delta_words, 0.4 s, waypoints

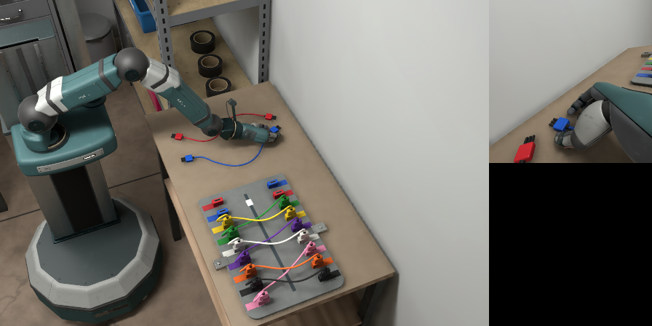R 91 1418 1351, 54 54 65, 77 0 -64, 24, tips 15 20 125, 15 74 126, 6 43 75. Base. Camera 1434, 0 76 65, 100 0 0

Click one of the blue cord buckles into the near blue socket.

R right 6 down 5 away 7 tipaway 0 close 1t500500500i500500500m499500499 B500500500
